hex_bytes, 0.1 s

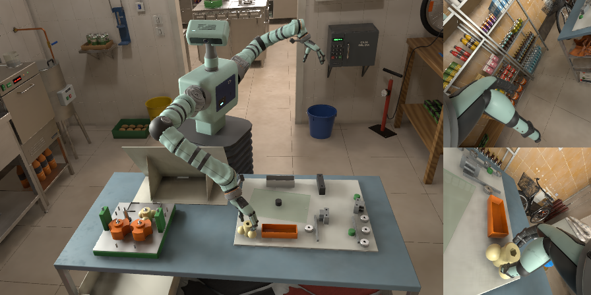R 16 941 973, 0 100 0, 63 0 -78, 46, tips 13 10 105, 20 68 106, 5 69 105. L 438 673 1893, 0 100 0, -86 0 51, 81, tips 13 10 103, 18 -89 104, 3 -89 105. Base. Camera 1003, -5 53 85, 100 9 0

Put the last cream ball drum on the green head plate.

80080080080080080083A8018268008007DF8008007E0800800800800800800800000800800800800800800800800800800800800
